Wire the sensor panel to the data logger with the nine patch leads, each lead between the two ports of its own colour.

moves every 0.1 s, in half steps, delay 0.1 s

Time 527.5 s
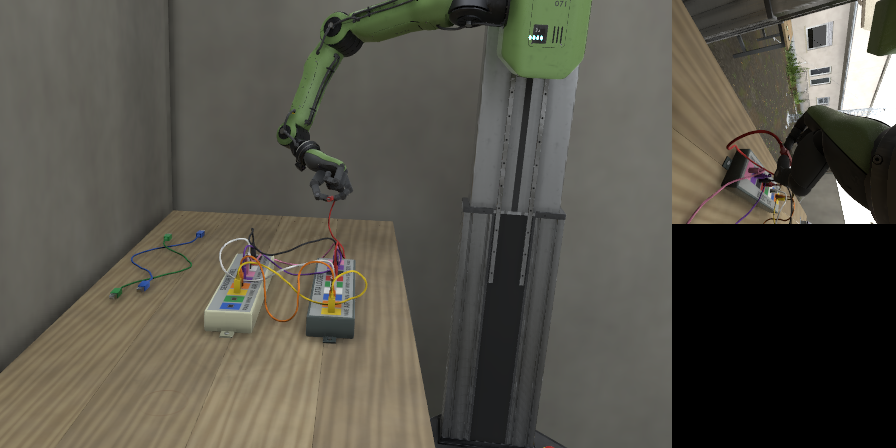C517 R500601642500569428598485485002t518535607i518559608m507545562r490543555e502504690

R490498488510508490500t500509495
R482496482518514482500
R476496476524520478500
R472496470530524474500
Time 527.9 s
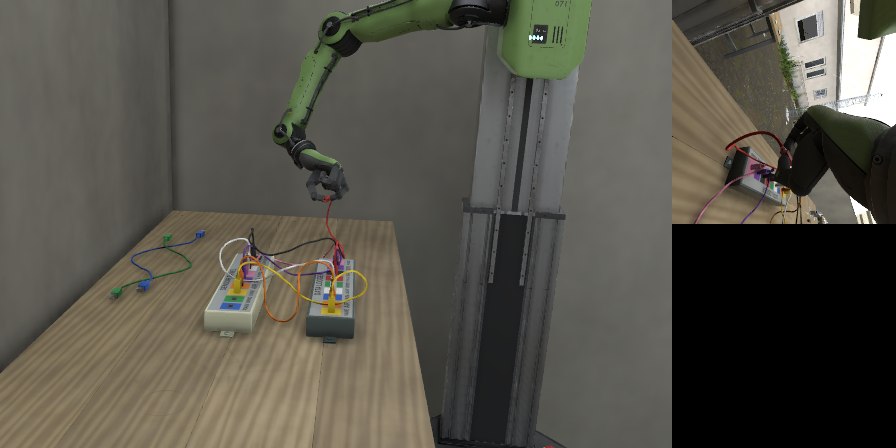C517 R497601639501576435595478476002t517535607i518559608m507545562r490543555e501504688

R472494468532526474500
R472496468530528476500
R472496470530532476500
R474496470528534476500
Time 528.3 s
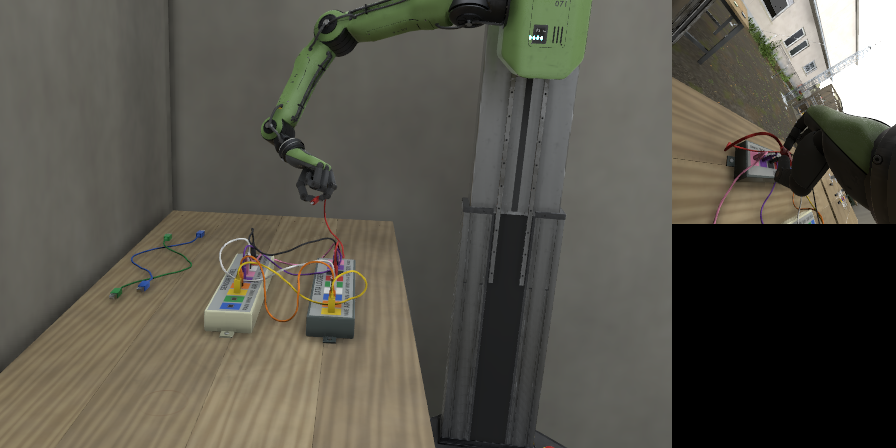C517 R491600633506588453582469452002t517535607i518559608m507545562r490543555e499503683

R474498470526536478500
R474498470524536478500
R474500470522538478500
R472500470518540478500
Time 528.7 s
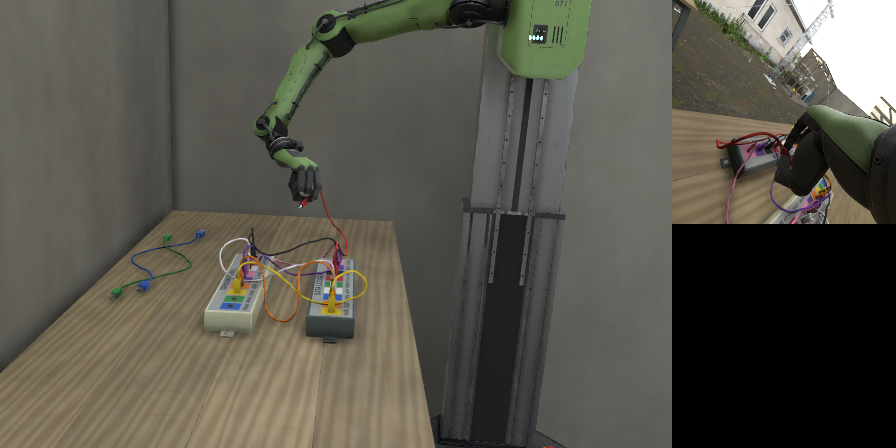C517 R485600627512594469560468427002t517535607i518559608m507545562r490543555e497504680

R474500474516542478500
R474500474514542476500
R472500474512542476500
R472502474512540476500
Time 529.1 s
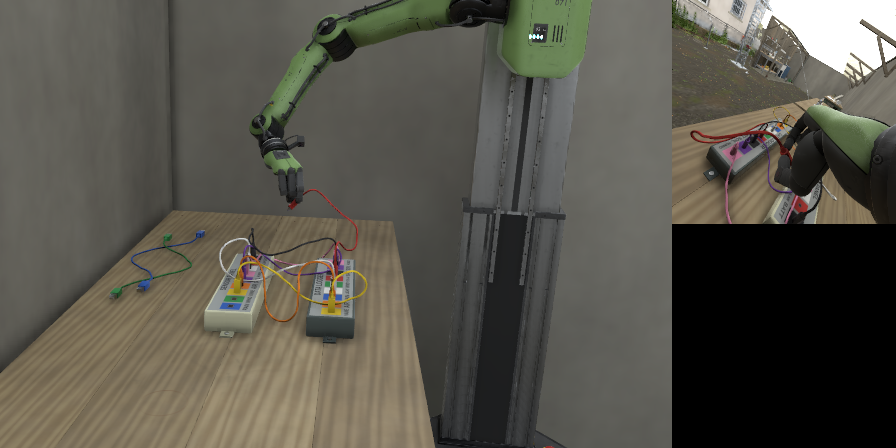C517 R480599621520595475528470409002t517535607i518559608m507545562r490543555e498506679

R472504474510540476500
R472504474508542476500
R472502476506542476500
R472502480504542476500
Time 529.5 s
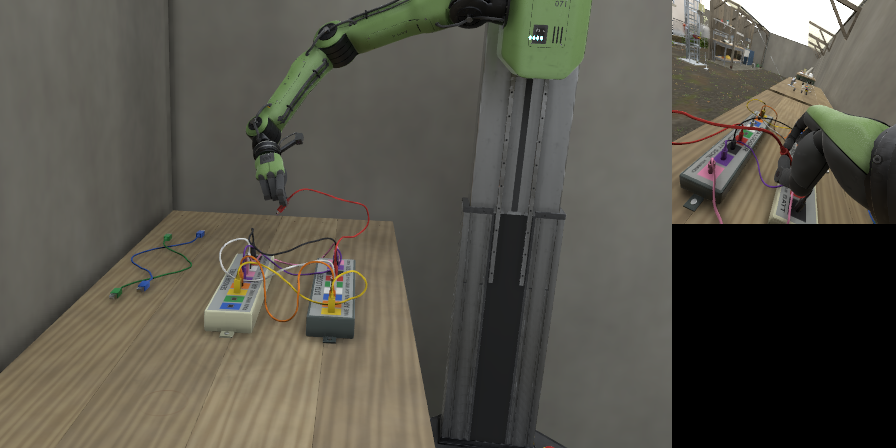C517 R474600616530592474493474404002t517535607i518559608m507545562r490543555e499510678

R472504480504542474500
R472504480502542474500
R470504480500542474500
R470504482500542474500
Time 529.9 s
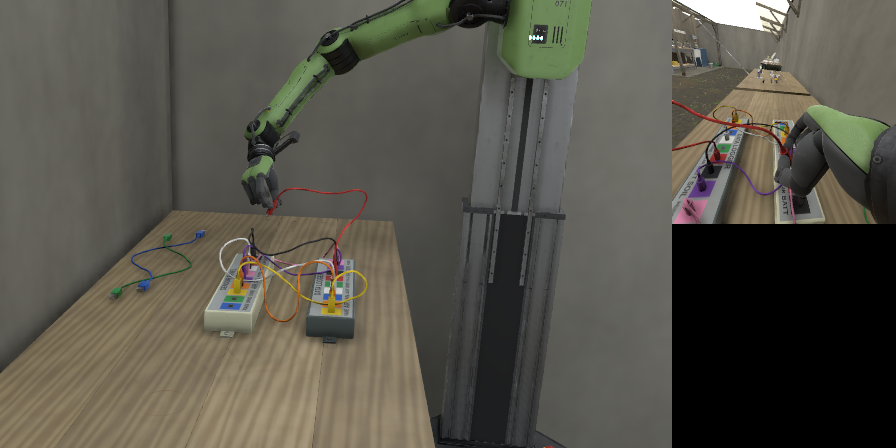C517 R468600611538585464459481411002t517535607i518559608m507545562r490543555e500514678

R470504484498540474500
R472506484496540474500
R472508486496540474500
R476510488496538476500
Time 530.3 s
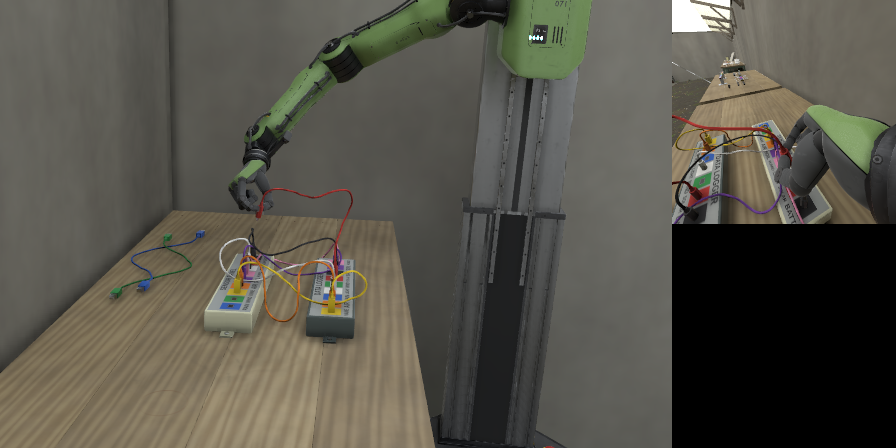C517 R461601607542576450431491428002t517535607i518559608m507545562r490543555e502519676

R482514492496532480500
R488516494496524486500
R494520498498518492500
R498518500500512498500
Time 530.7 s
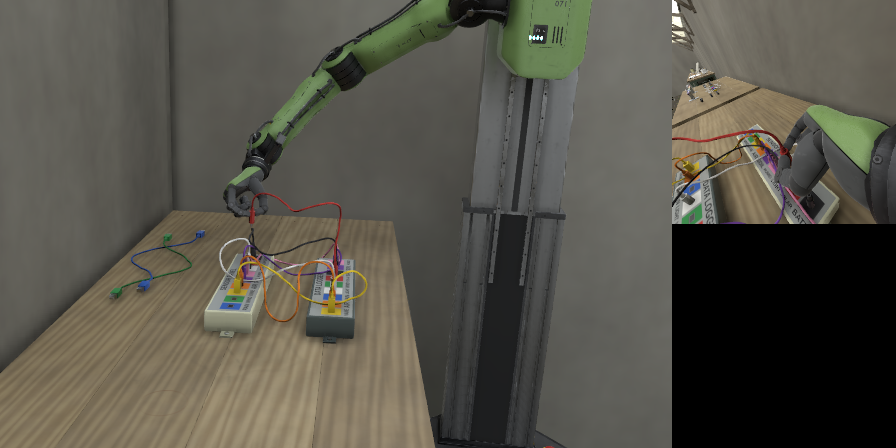C517 R458604605540569439416500445002t517535607i518559608m507545562r490543555e505524675

R500510500500506500500
hold
hold
hold
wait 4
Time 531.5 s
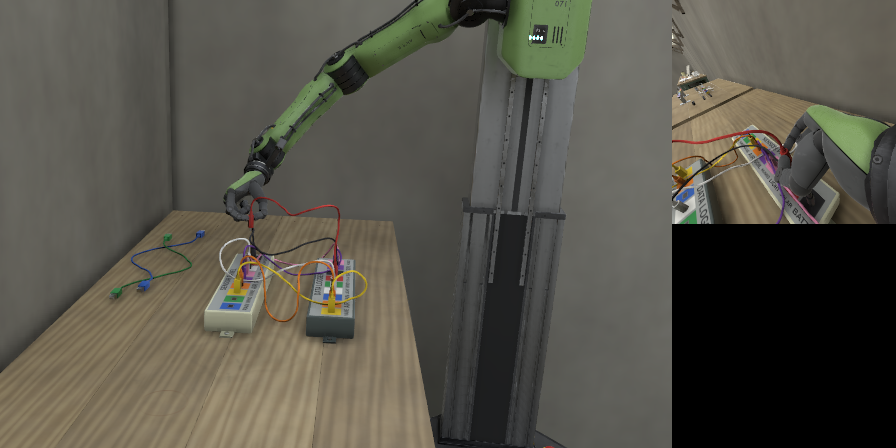C517 R457606605538568438414500448002t517535607i518559608m507545562r490543555e506526675

R502502500
R502514500e500514500
R500530500e500532500
R500544500e502544500
R498550500e502550500
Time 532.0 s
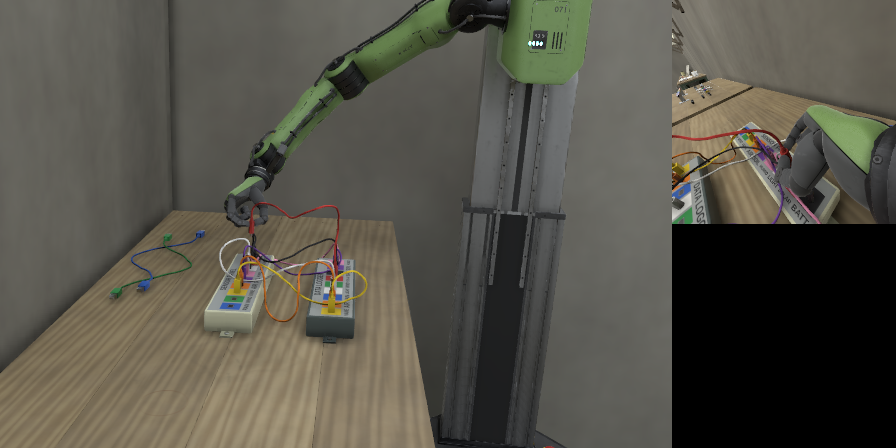C517 R458610605538568438414500449002t517535607i518559608m507545562r490543555e506529675

R498548500e502546500
R500536500e496536500
R500518500e496520500
hold
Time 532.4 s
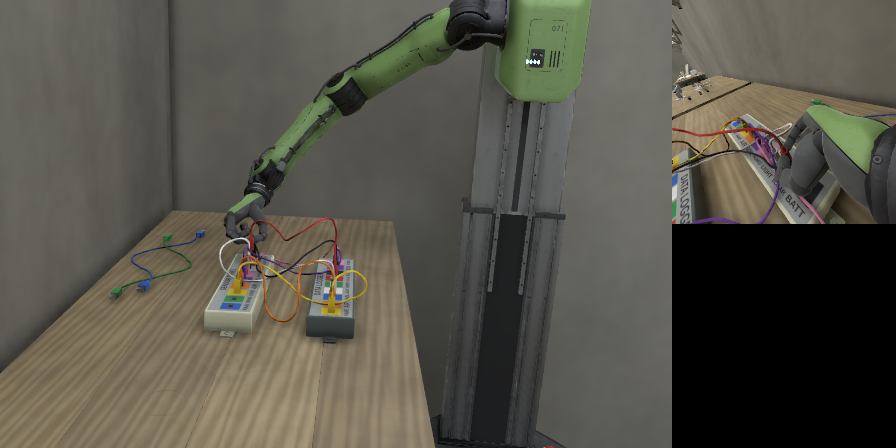C517 R457619605538568438414500449002t517535607i518559608m507545562r490543555e506539675

hold
hold
hold
hold
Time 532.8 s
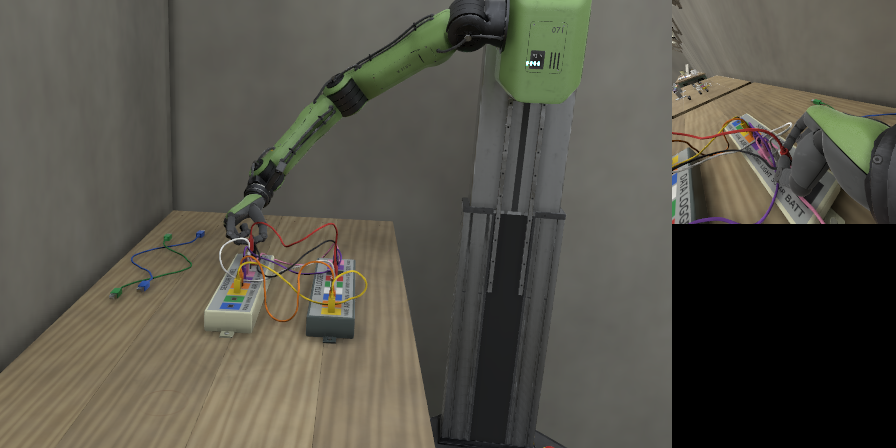C517 R457619605538568438414500449002t517535607i518559608m507545562r490543555e506540675

hold
hold
R502502500498500498500
R502508498492502498500
R502514498486506496500
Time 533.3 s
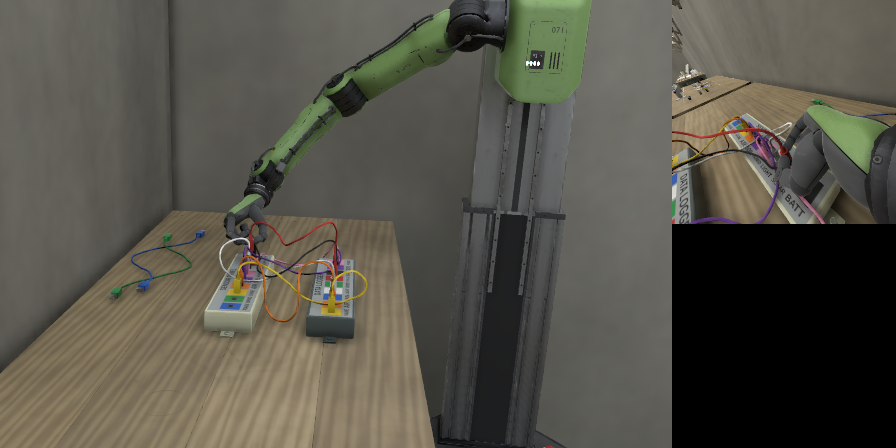C517 R458620605538568437414500449002t517535607i518559608m507545562r490543555e506540675

R502518498488506496500
R502516498492506498500
R502514498
R502512500500504500500
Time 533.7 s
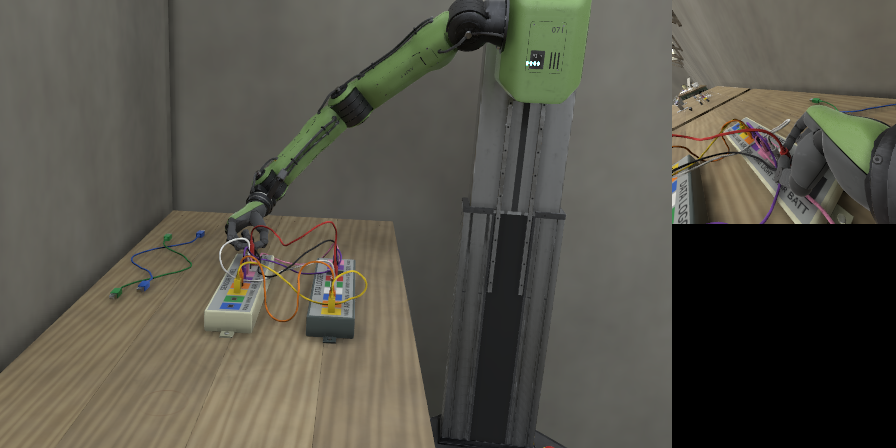C517 R458622604536562430412498453002t517535607i518559608m507545562r490543555e510546672

R500510500500504500500
R500508500500504500500
hold
Rt502511494i502489494m500500501
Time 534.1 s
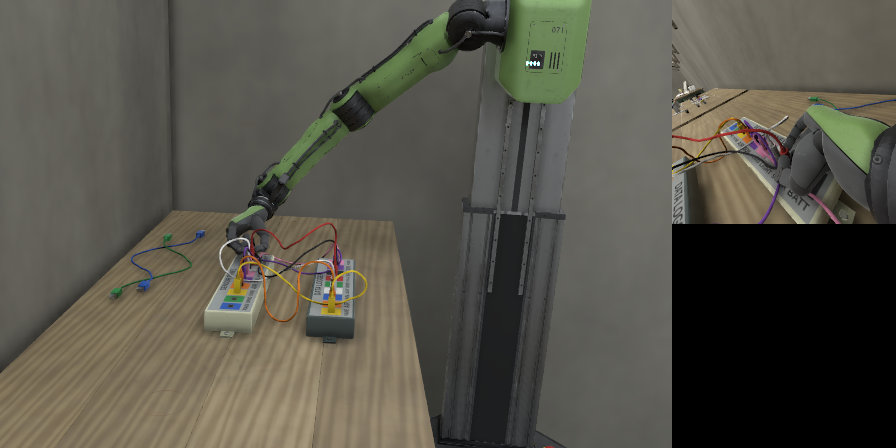C517 R458624604534562429411498455002t517535606i518559608m507545562r490543555e511548671

Rt502513493i503488493
Rt502515492i503486492
Rt502517490i503484490
Rt502518489i501484489
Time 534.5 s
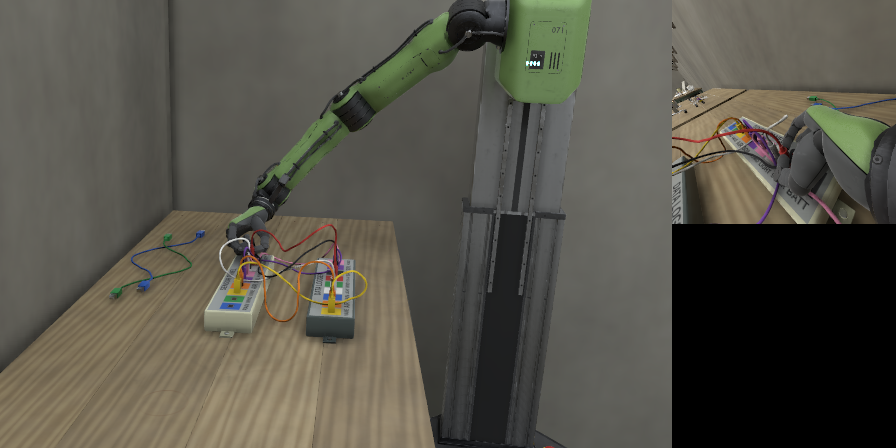C517 R458625604534562429411498455002t518535606i521558608m507545563r490543555e511548671

Rt503520488i504482488
hold
hold
hold
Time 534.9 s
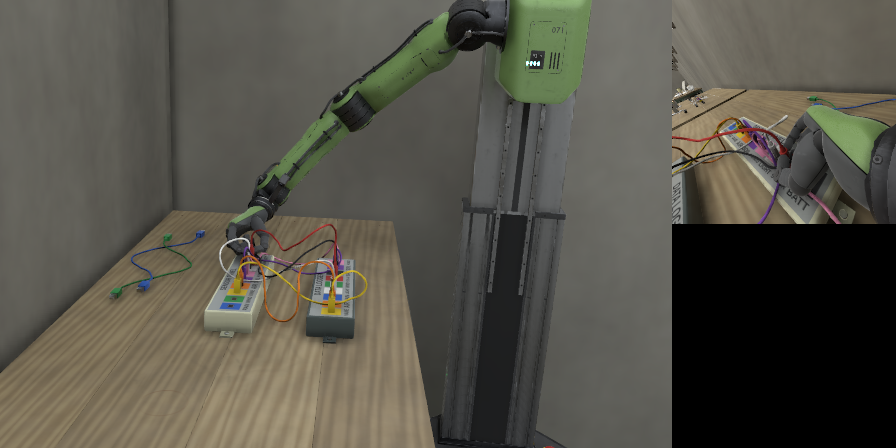C517 R458625604534562429411498455002t518535607i518558608m507545563r490543555e511548671

hold
hold
hold
R502506500500502500500
R502512502500504500500
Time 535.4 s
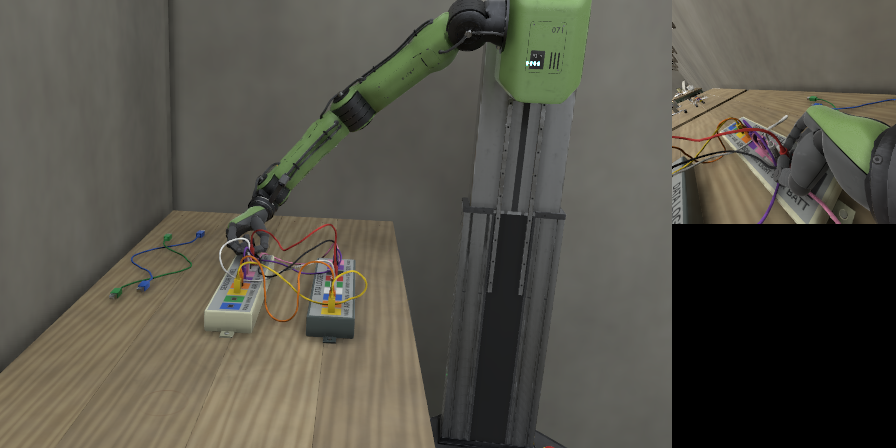C517 R458625604534562429411498455002t518535607i518558608m507545563r490543555e511548671

hold
hold
hold
hold
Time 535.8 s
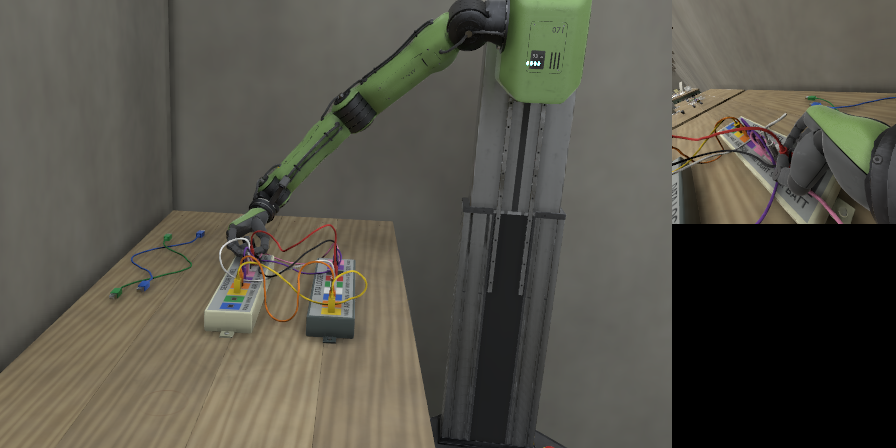C517 R458626604533562429410498457002t519535606i518559608m507545563r490543555e512549670

R502504500
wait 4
R502508500498502500500t502522486i505480486
R502514502498504500500t502524484i505478484
R502518502500504500500
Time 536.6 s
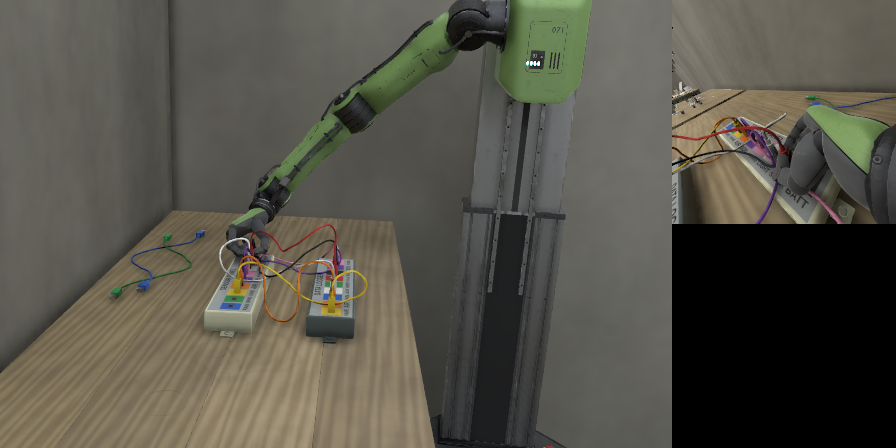C517 R457626604532561428410497457002t520535606i518559608m507546563r490543555e512550670

R502518502502504498500
R502514502500504498500
hold
hold
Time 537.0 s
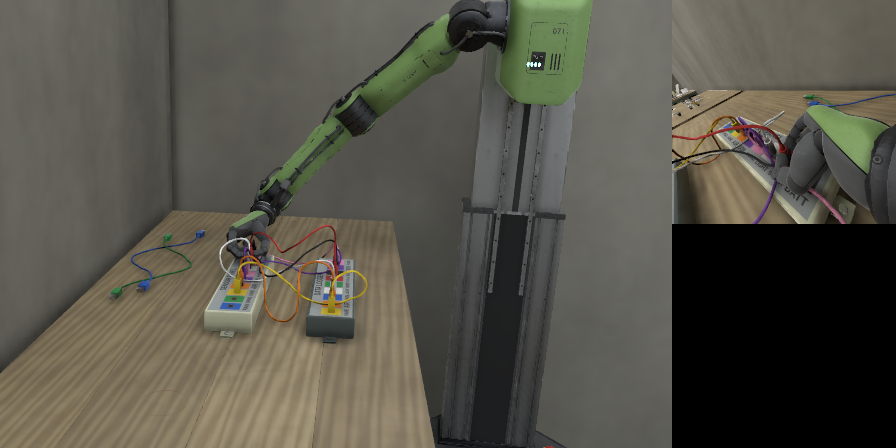C517 R457627604531561427409497459001t521536606i519558608m507546563r490543555e512551669

R502508502502500500500
R502504502500498500500t499517490i503485490m500499502r500499502
Rt497502497i500498497m500498506r500499503
R502504500t496492500i499508500m500498508r500496508
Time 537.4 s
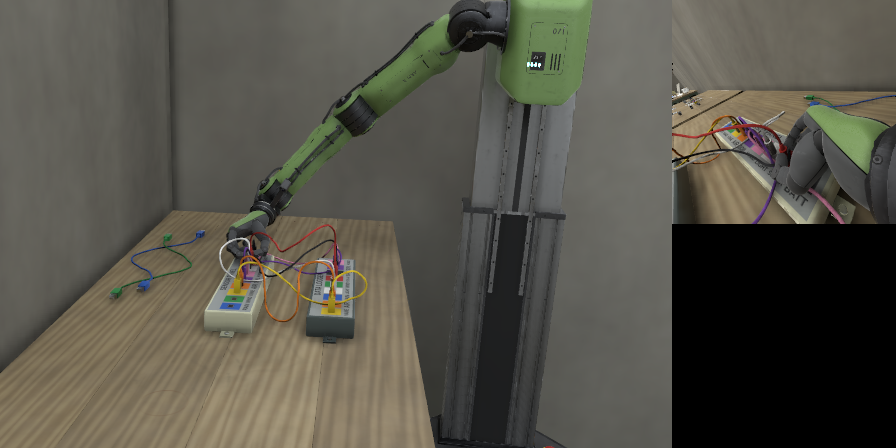C517 R457627604531562428409496458001t521536606i519558608m507545564r490543555e512551669

Rt496490501i499510500m500499508r500498509
Rt497489502i499510501m500499504r500499509
Rt497492501i499504500m500500503r500501506
R502504502i499500500m499500503r500501505
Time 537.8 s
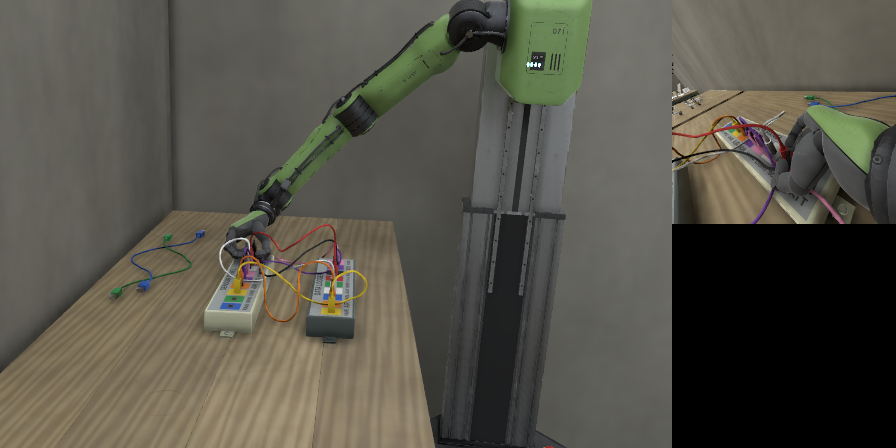C517 R457627604531562428409496458014t518527606i517568607m507543572r490539564e512551669

R500496510500498500500i500499500m499501504r500502504
R496486518502492502500i500499500
R492468522504484504500t499500501m500500501
R490450524504476506500t500501500m500500499r500500498
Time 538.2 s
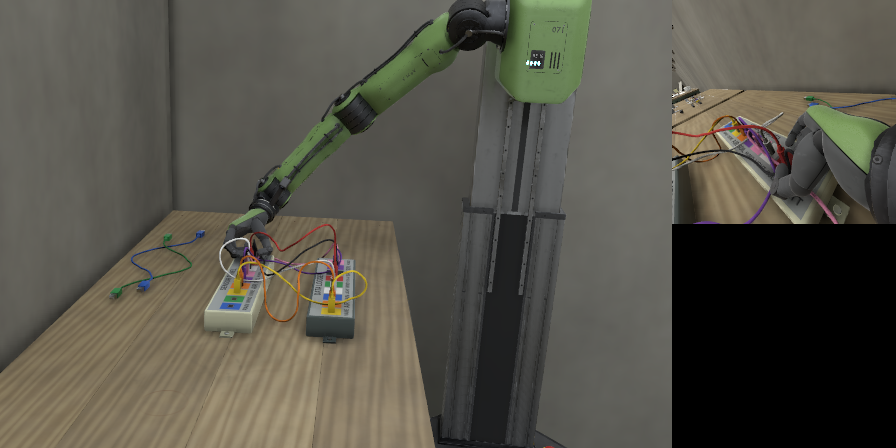C517 R457626606532563429410496456018t516523606i517568608m506544576r490541569e512549670

R488426524506466510500t500502500
R488408520508458510500t501503499r500499498
R492396514510452510500
R496394510514448508500t501502500r500500499
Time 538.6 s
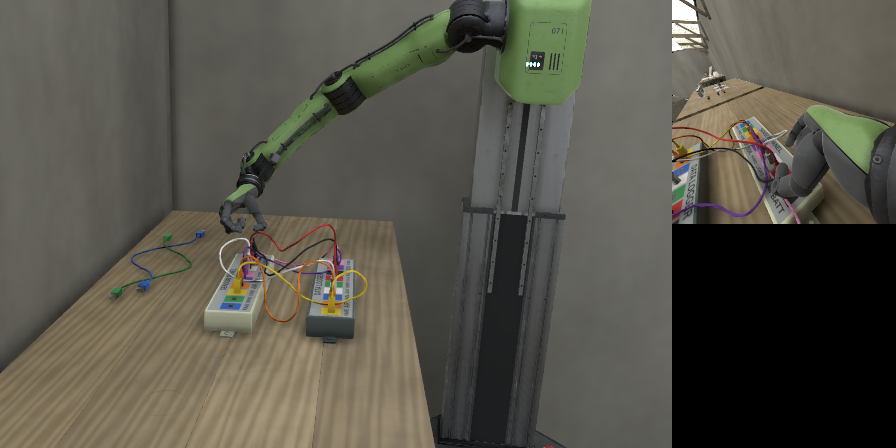C517 R455612612544569442424493435016t516525607i517568608m506544575r490540567e503536674

R498404510514454506500
R500422510514462502500
R502456506510478502500
R502486502506492502500
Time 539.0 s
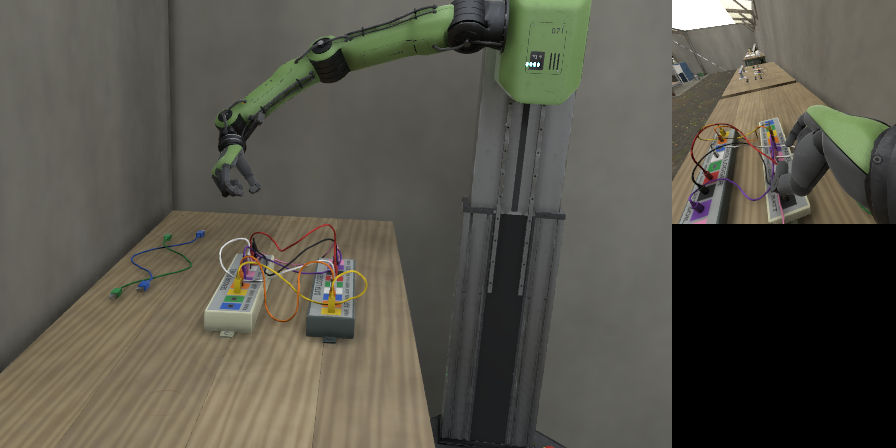C517 R454592615556576467450499413014t517526607i517568608m506544575r490540566e494517670

R502500502
hold
hold
hold
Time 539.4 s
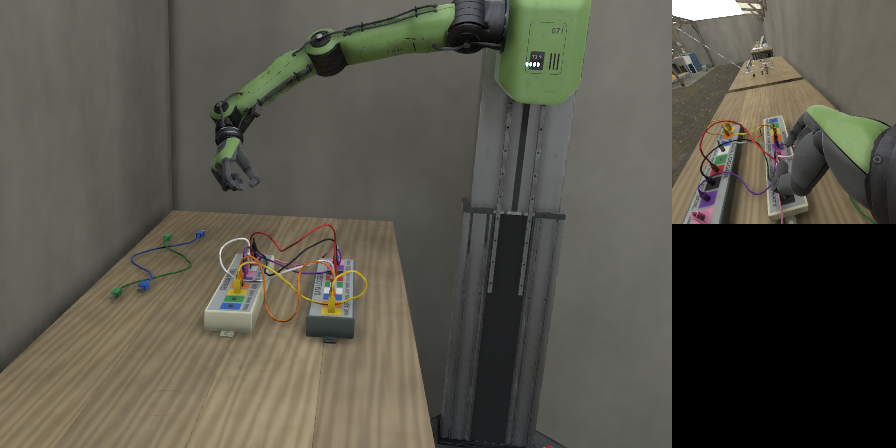C517 R454590616557577471454501411014t517526607i517568608m506544575r490540566e493515669

Rt501499501i500501502
Rt501494509i498508511
Rt500481516i497522517
Rt499469515i498530513
Rt500469507i500524505
Rt498481501i501515499
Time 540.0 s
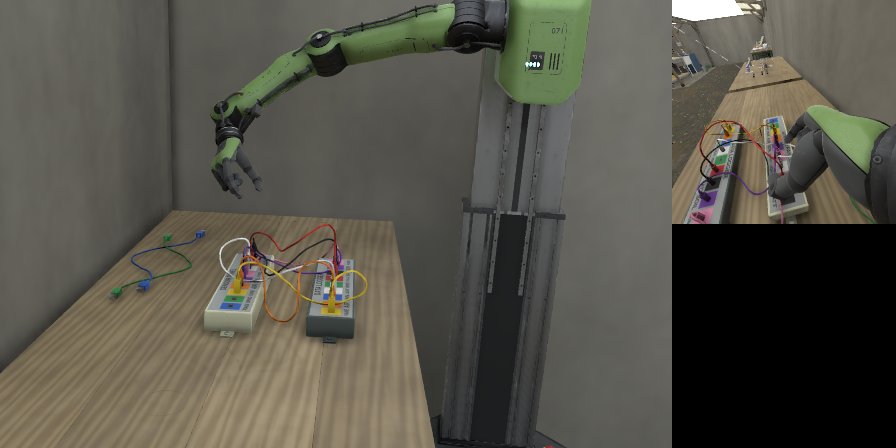C517 R454590616557577471454501411045t517508623i514591625m506544575r490540566e493515669

Rt498492498
hold
hold
R488494482500496514500t500511501i500492501
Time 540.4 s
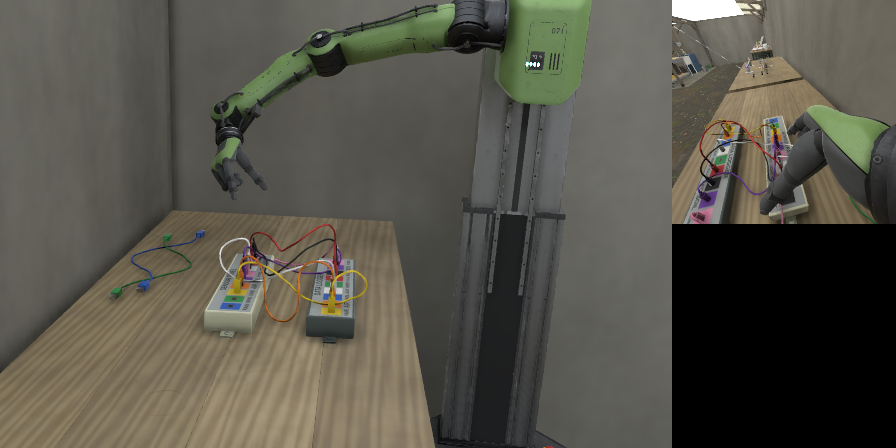C517 R454590616557577471454501411071t515488623i515604624m506544575r490540566e493515669

R474488464498490530500t500515502i500488501
R460490448496488544500i500489500
R452496440496492554500i500494499
R447500436498494558500t500504498i500491499
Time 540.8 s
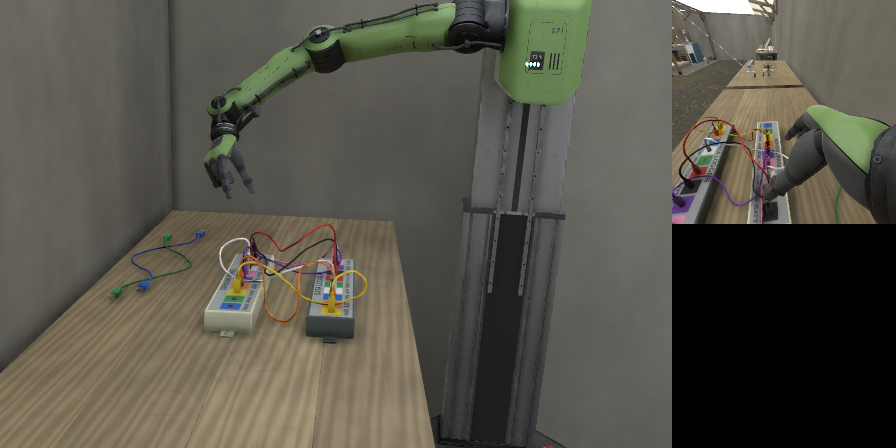C517 R448589609542586473460491409050t515502626i515591626m506544575r490540566e492513666

R448504440500498560500t500508499i500488500
R452506448502502558500t500510500i500488500
R458506452504506554500t500512500i500488500
R466506458506508550500t500511500i500489500
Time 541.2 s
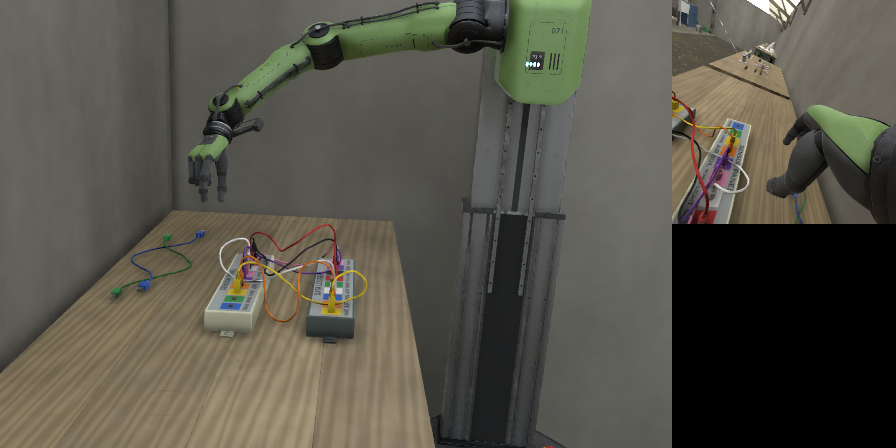C517 R435590597502597474469476408036t515510624i515579625m506544575r490540566e491511663

R472506464508510548500t500509500i500495500
R476502470508514542500t500498500
R480500474506518538500t500509498i501487497m500500498r500500499
R484500478506522534500t500502500i500497500m500500499r500499500
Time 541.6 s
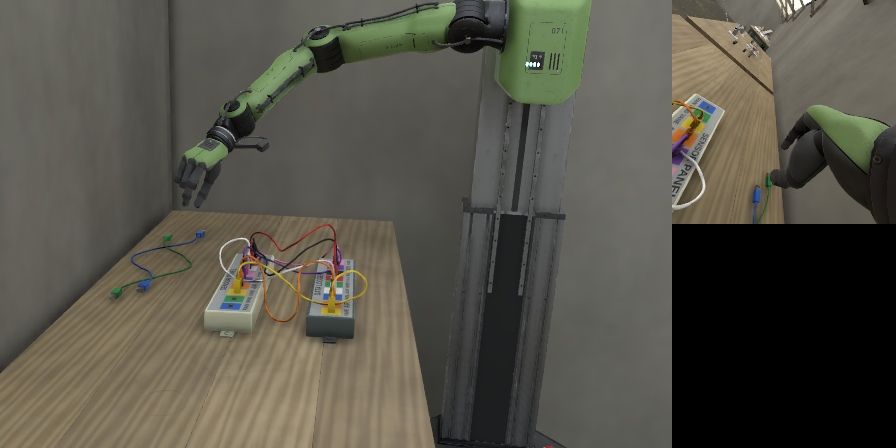C517 R427591589467593481472472408022t515520625i515571626m506543575r490540566e492513663

R488500480506526530500t500504500r500500501
R492498480506528526500t501508499i501494499r500500499
R496498480508530520500t500501500i499502500m500500501r500501500
R502498482510532516500i499503500
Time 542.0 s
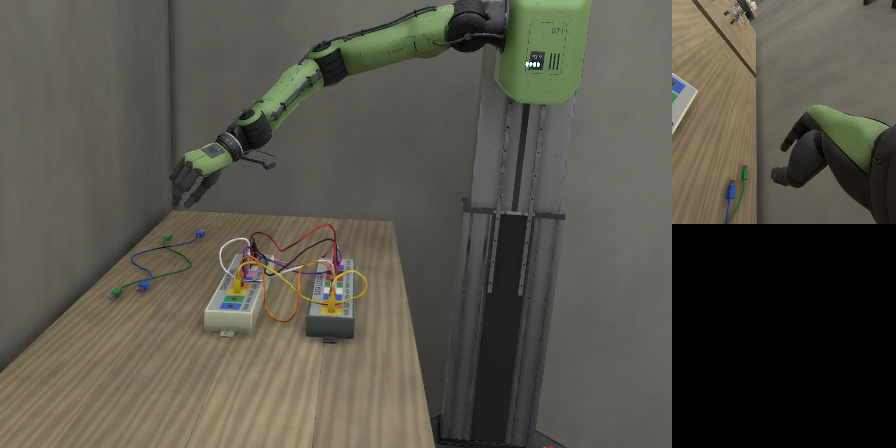C517 R424590585445583494462469413014t515525624i516566625m506543574r490540566e494523663

R508496482514532510500r500500501
R516496482518532506500
R524496484522530500500
R530498488526526494500
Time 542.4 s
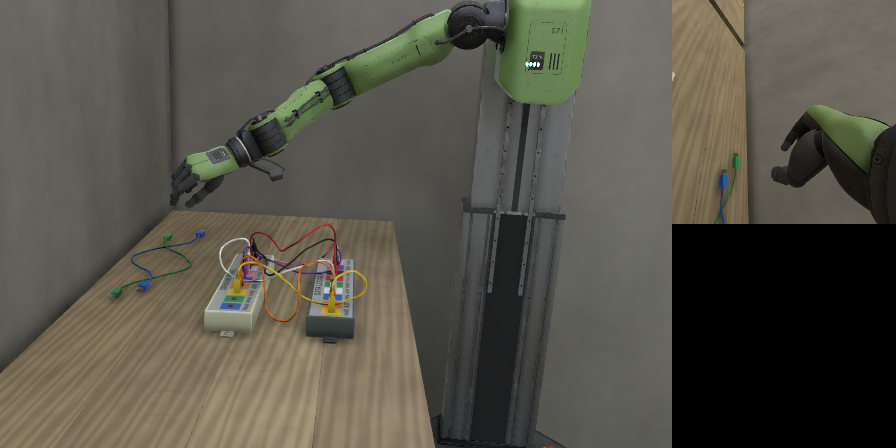C517 R425590582440578517444474421016t515525624i515568625m506543574r490540566e499536657

R534500490526520490500
R536504494524514488500
R532504496520510490500
R518502500510504494500
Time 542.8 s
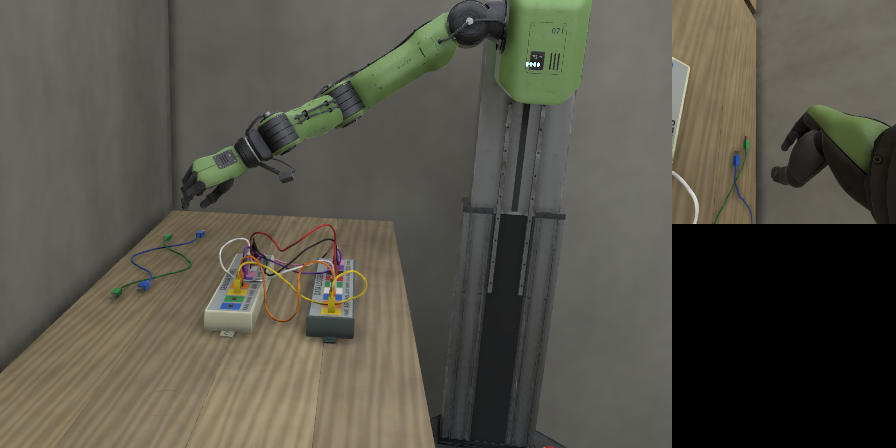C517 R433590580449576540431492428016t515525624i515568625m506543574r490540566e504544645

hold
hold
R500500500
hold
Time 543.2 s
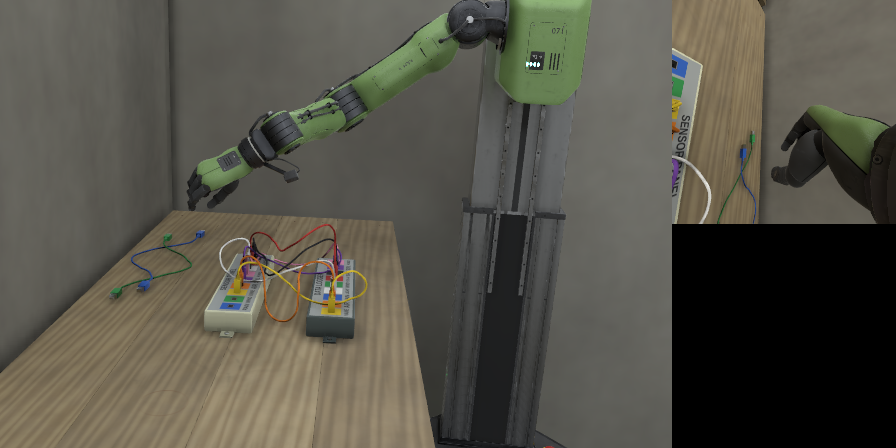C517 R435591580452576544430497429016t515525624i515568625m506543574r490540566e505545643

hold
R500500498
R500502498500500498500
hold
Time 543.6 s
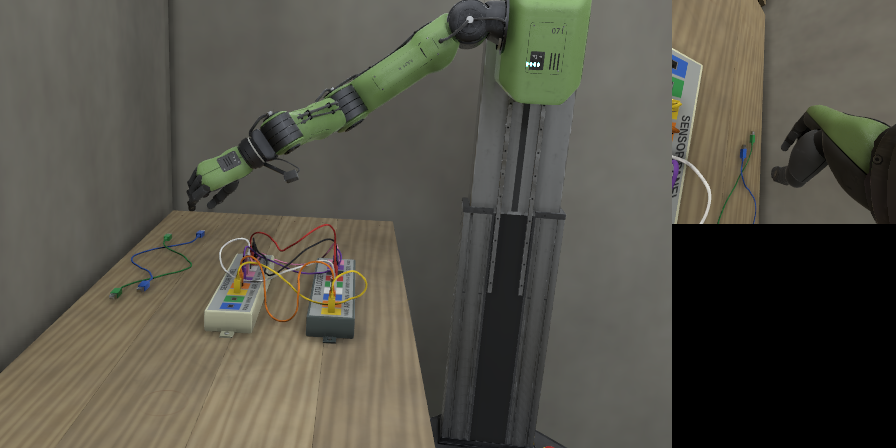C517 R435591580452576544430497429016t515525624i515568625m506543574r490540566e505546643

hold
hold
R500498502500500500500 B502500498
B507500490
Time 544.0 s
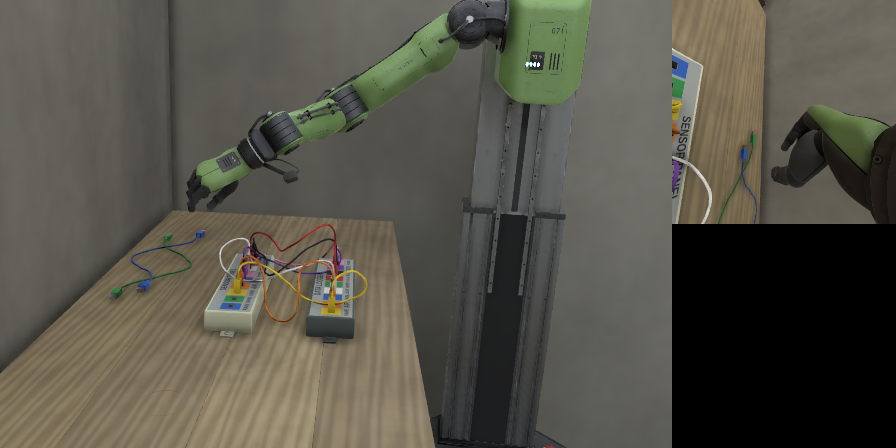C517 R435591579452576544430497429016t515525624i515568625m506543574r490540566e505546643

B514500477
B522499465
R498504498 B529499455
B535498447
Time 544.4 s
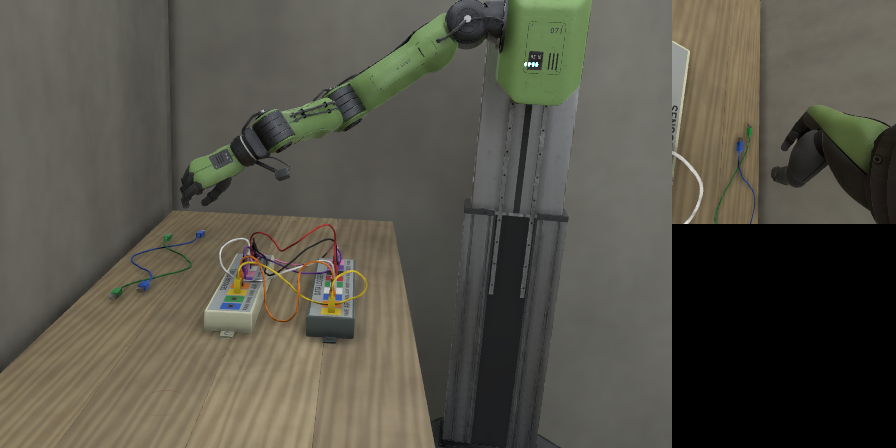C517 R430590586455576547426497433016t515525624i515568625m506543574r490540566e503546644

R500502500 B541498438
R500500502 B545497432
B547497428
B549496424
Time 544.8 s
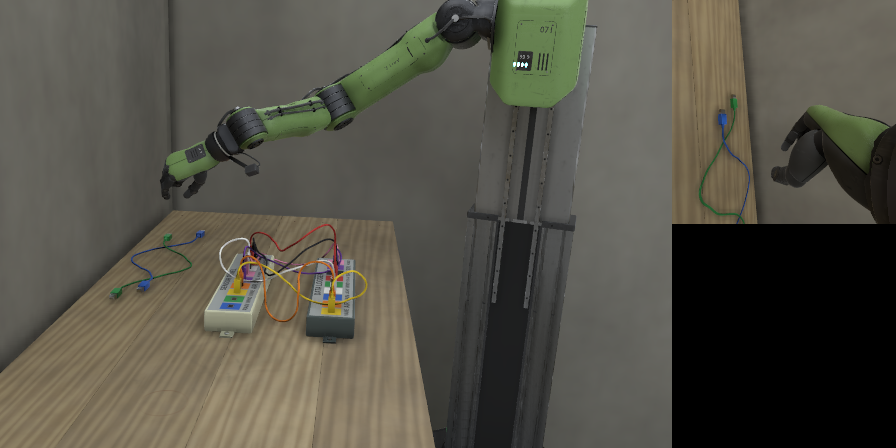C517 R415591605464576555415497448016t515525624i515568625m506543574r490540566e499546649

B550496423
B550496424
B549497428
B546497432
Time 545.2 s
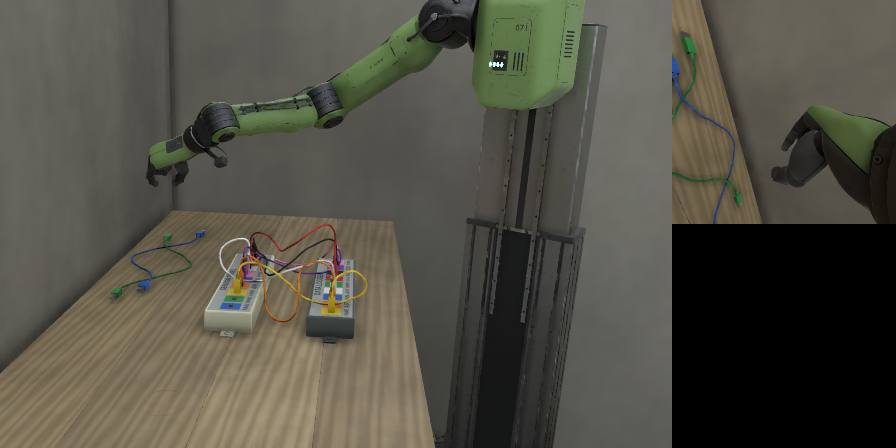C517 R402591633478576561405497469016t515525624i515568625m506543574r490540566e494546656

B542497436
B537498443
B531498454
B524499463
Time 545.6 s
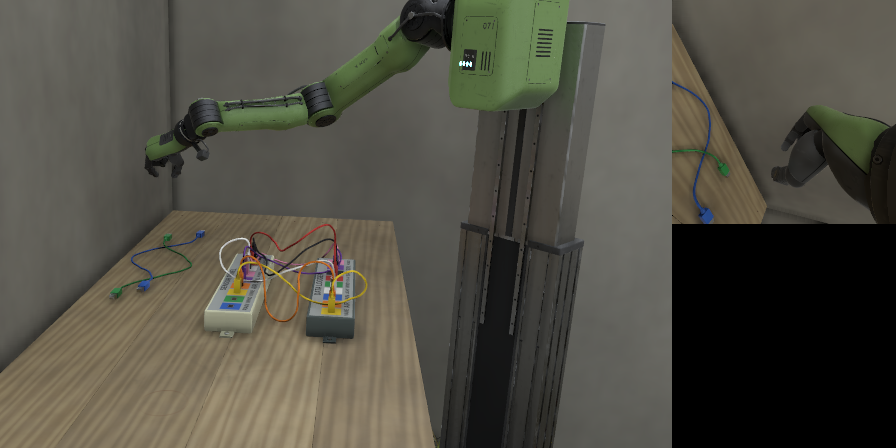C517 R396591657491576565401497489016t515525624i515568625m506543574r490540566e491546662

R502498500 B517499474
R502496498 B510499485
R502496498
hold
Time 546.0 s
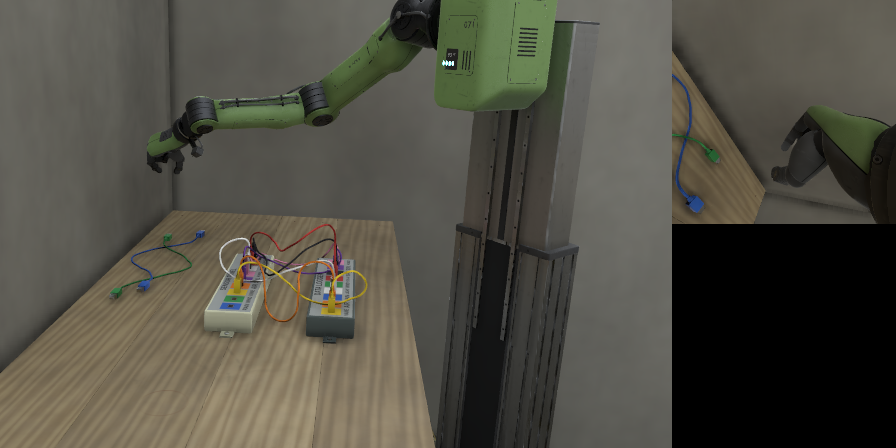C517 R395591668496576565400498497016t515525624i515568625m506543574r490540566e490546665

hold
hold
hold
hold
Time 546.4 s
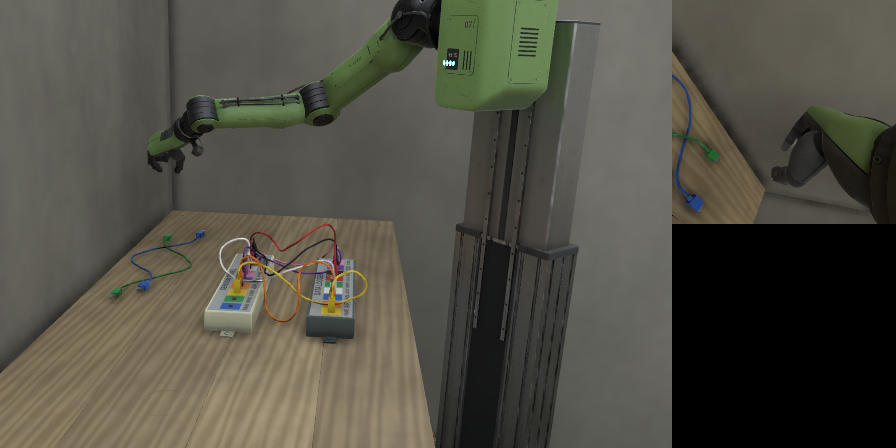C517 R395591668496576565400497497016t515525624i515568625m506543574r490540566e490546665

R500502500 B500500500
R502512500e500514500
R502528500e500530500
R500544498e500542498
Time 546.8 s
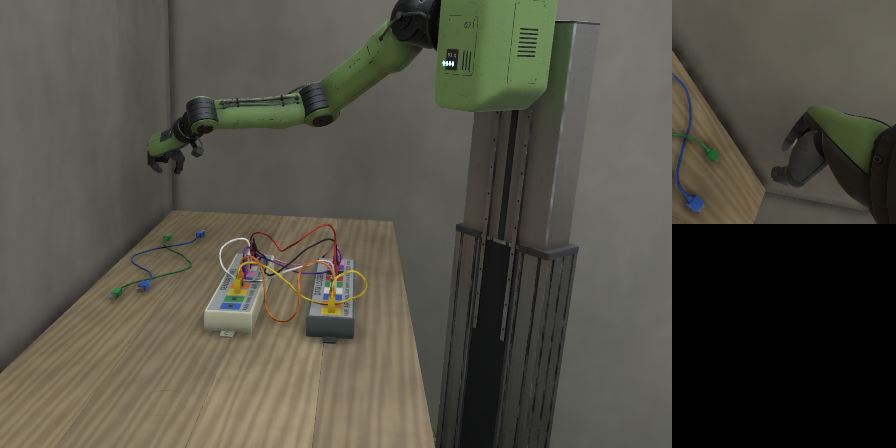C517 R395592668496576565400497497016t515525624i515568625m506543574r490540566e490547665

R498554498e500548496
R498552498e500546498
R500546500e500544500
R500544500e500544500
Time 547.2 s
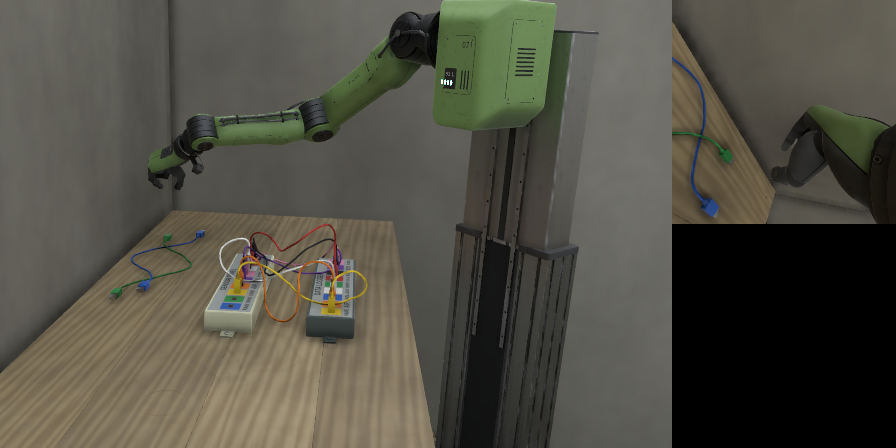C517 R395603668496576565400498497016t515525624i515568625m506543574r490540566e490557665

R500540498e500542500
R500530498e498538502
Re498520502
hold
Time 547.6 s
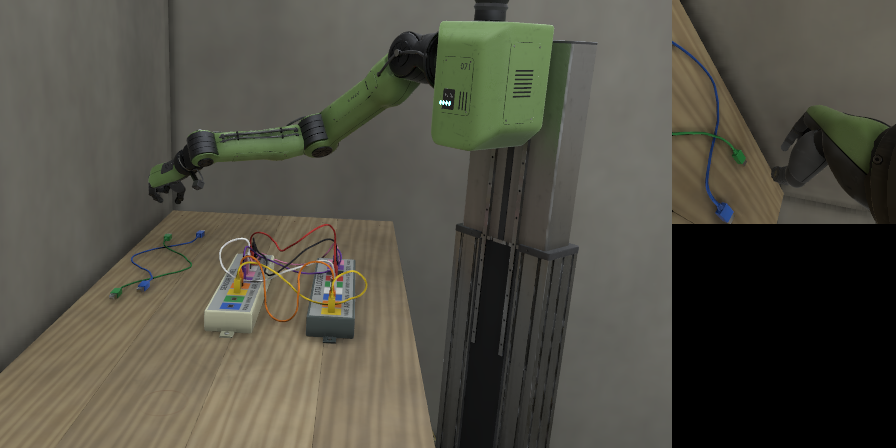C517 R395611668496576565400498497016t515525624i515568625m506543574r490540566e490566665

hold
hold
hold
R494516508498502498500
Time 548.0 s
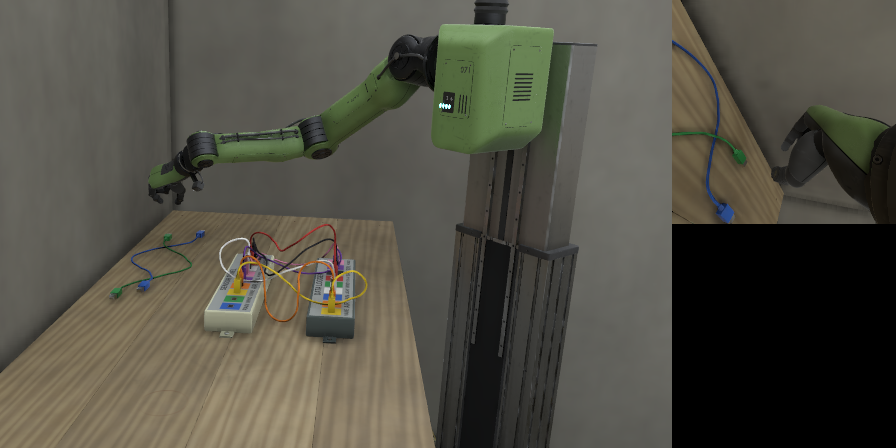C517 R395611668496576565400497497016t515525624i515568625m506543574r490540566e490566665

R490528514496504498500
R488538514494504496500
R488548514492504496500
R492558512490502498500
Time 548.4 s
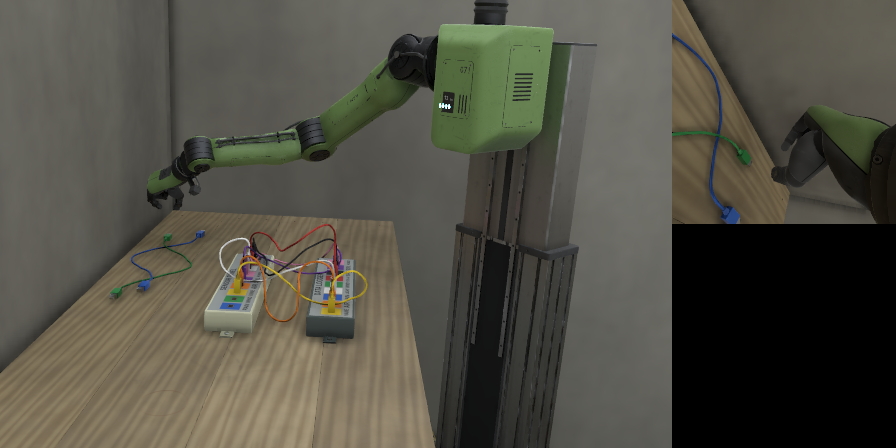C517 R394617670499578563400499500016t515525624i515568625m506543574r490540566e488567662

R496560508490500500500
R498552506492500500500
R498540502494498500500
R500530500494498502500
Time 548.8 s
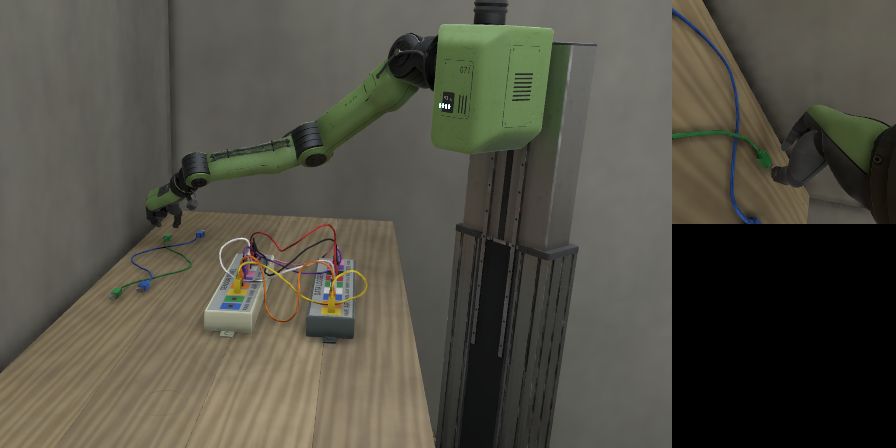C517 R393629672501582557400501501016t515525624i515568625m506543574r490540566e487570656

R502524500496498502500
R502518502
R500514500498498500500
R498514500
